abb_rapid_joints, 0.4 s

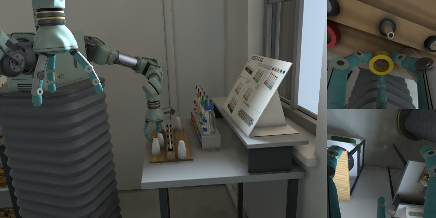R joints -14 134 15 116 -76 83 97, 378 -358 400, 0 0 -100, 0 100 0, 142, tips 0 -82 147, 71 41 147, -71 41 147. L joints 55 55 -87 124 -150 96 21, 347 248 41, 0 0 -100, 93 -36 0, 38, tips 0 26 147, 23 -14 146, -24 -13 146. Torso joints 447. Base. Camera 828 -875 516, -35 90 -27, 94 34 -7
T_ROB_R: MoveAbsJ [-14.1,133.7,15.2,116.0,-75.7,82.9,96.9], vmax, fine, tool0;
T_ROB_R: g_MoveTo 142.1;
T_ROB_R: Set_thumb [0.0,-81.8,146.7];
T_ROB_R: Set_index [70.7,40.8,146.7];
T_ROB_R: Set_middle [-70.7,40.8,146.7];
T_ROB_L: MoveAbsJ [55.2,54.9,-86.8,124.4,-150.3,96.5,21.2], vmax, fine, tool0;
T_ROB_L: g_MoveTo 37.8;
T_ROB_L: Set_thumb [0.0,26.4,146.5];
T_ROB_L: Set_index [23.3,-13.8,146.4];
T_ROB_L: Set_middle [-23.8,-13.3,146.1];
Set_torso [446.6];
Set_base [0.0,0.0,0.0];

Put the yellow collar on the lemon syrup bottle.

T_ROB_L: MoveAbsJ [69.0,61.3,-82.5,126.3,-137.8,105.1,8.4], vmax, fine, tool0;
T_ROB_L: g_MoveTo 23.1;
T_ROB_L: Set_thumb [0.0,17.6,143.4];
T_ROB_L: Set_index [12.5,-7.5,142.4];
T_ROB_L: Set_middle [-12.2,-7.2,141.4];
Set_base [0.0,-0.1,0.0];
